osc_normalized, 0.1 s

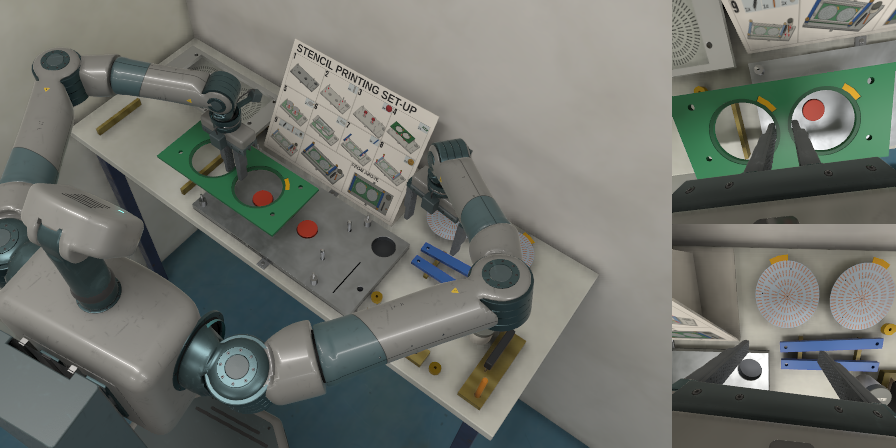R 644 -355 80, -1 1 -100, -31 -95 -1, 128. L 581 134 92, 0 0 -100, -19 -98 0, 30. Base. Camera -204 -545 1339, 50 26 -83, 46 -89 0

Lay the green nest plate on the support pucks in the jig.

[0.079, -0.016, -0.010, 0.000, 0.002, -0.018, -1.00, -0.017, -0.137, -0.001, 0.000, 0.000, 0.000, 0.67, 0.000, 0.000, 0.000]
